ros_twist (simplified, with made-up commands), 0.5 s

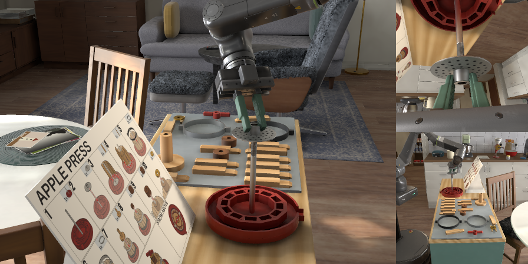R 495 219 217, -54 45 -71, -64 -77 0, 22. Base. Camera 33 1027 561, 56 -75 -36, -80 -59 -1

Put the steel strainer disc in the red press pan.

twist: {linear: {x: 0.000, y: -0.001, z: -0.035}, angular: {x: -0.01, y: 0.02, z: 0.02}}
gripper: {position: 0.000}
cmd_vel: {linear: {x: 0.000, y: 0.000}, angular: {z: 0.000}}
